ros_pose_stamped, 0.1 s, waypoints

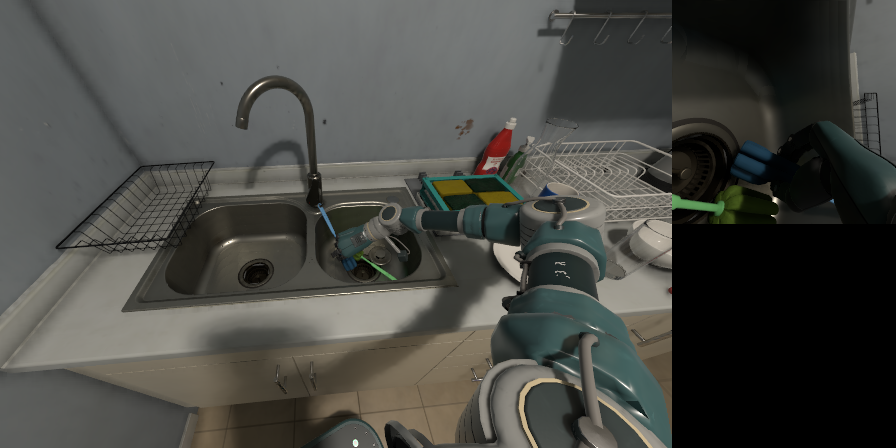R 546 -257 759, 56 10 -82, -17 98 0, 13, tips 15 32 124, 24 60 125, 7 59 125, -10 40 59, -21 40 53. Base. Head -25 44. Camera 128 -40 1347, 65 -30 -70, -42 -91 0
pose: {position: {x: 0.5458, y: -0.2568, z: 0.7587}, orientation: {x: -0.083, y: 0.951, z: 0.026, w: 0.296}}
gripper: {position: 0.0127}
thumb: {thumb_x: 0.0149, thumb_y: 0.0316, thumb_z: 0.1238}
index: {index_x: 0.0240, index_y: 0.0597, index_z: 0.1252}
middle: {middle_x: 0.0067, middle_y: 0.0589, middle_z: 0.1245}
ring: {ring_x: -0.0096, ring_y: 0.0400, ring_z: 0.0588}
little: {little_x: -0.0212, little_y: 0.0397, little_z: 0.0533}
base: {forward: 0.0000, left: 0.0000, turn_left: 0.000}
head: {pan: -0.437, tilt: 0.767}

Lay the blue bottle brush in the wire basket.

pose: {position: {x: 0.5235, y: -0.2569, z: 0.7975}, orientation: {x: -0.083, y: 0.951, z: 0.026, w: 0.296}}
gripper: {position: 0.0002}
thumb: {thumb_x: 0.0167, thumb_y: 0.0487, thumb_z: 0.1182}
index: {index_x: 0.0221, index_y: 0.0497, index_z: 0.1217}
middle: {middle_x: 0.0056, middle_y: 0.0511, middle_z: 0.1212}
ring: {ring_x: -0.0101, ring_y: 0.0414, ring_z: 0.0566}
little: {little_x: -0.0212, little_y: 0.0406, little_z: 0.0516}
base: {forward: -0.0004, left: -0.0009, turn_left: 0.000}
head: {pan: -0.434, tilt: 0.761}
